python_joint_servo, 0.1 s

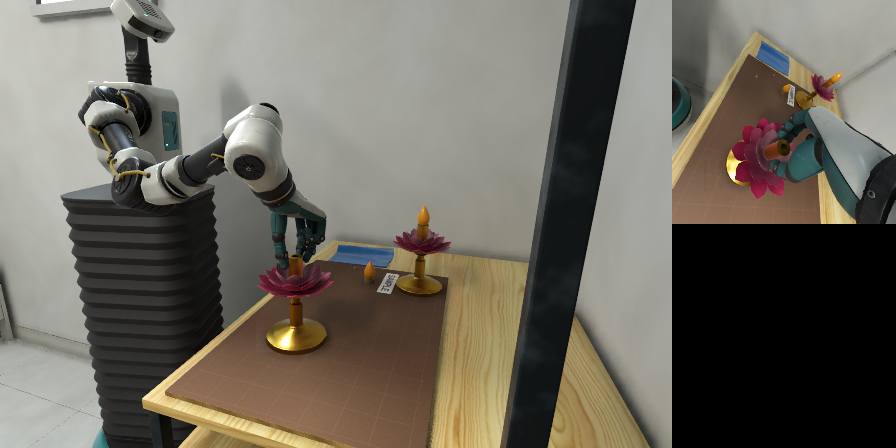R joints 50 41 64 67 -106 -66, 523 -458 173, 0 0 -100, 47 88 0, 34, tips 15 22 124, 24 71 126, 6 71 126, -10 41 66, -21 40 60. Torso joints 387. Base. Camera 645 -1087 407, -7 96 -26, 100 8 1
arm.servo_j([0.871, 0.713, 1.121, 1.172, -1.855, -1.146])
arm.gripper.move(0.034)
arm.move_thumb(0.015, 0.022, 0.124)
arm.move_index(0.024, 0.071, 0.126)
arm.move_middle(0.006, 0.071, 0.126)
arm.move_ring(-0.010, 0.041, 0.066)
arm.move_little(-0.021, 0.040, 0.060)
torso.move(0.387)
base.move(0.000, 0.000, 0.000)

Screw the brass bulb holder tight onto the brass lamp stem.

arm.servo_j([0.873, 0.709, 1.118, 1.167, -1.853, -1.145])
arm.gripper.move(0.031)
arm.move_thumb(0.015, 0.027, 0.124)
arm.move_index(0.024, 0.066, 0.126)
arm.move_middle(0.006, 0.066, 0.126)
arm.move_ring(-0.010, 0.040, 0.066)
arm.move_little(-0.021, 0.040, 0.059)
